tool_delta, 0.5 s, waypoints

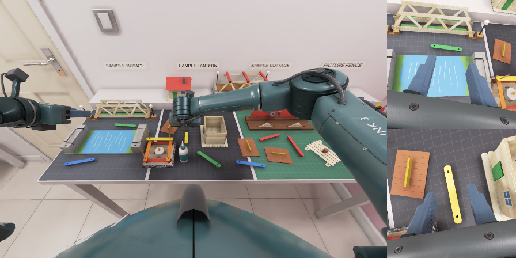R -30 431 439, 0 84 54, 100 -1 1, 44. L -371 292 356, 15 63 76, 98 0 -19, 44. Base. Head 0 46. Camera 512, 0 72 69, 100 0 0

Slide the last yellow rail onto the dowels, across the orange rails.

R511498533500500500480 L500500500500500500500
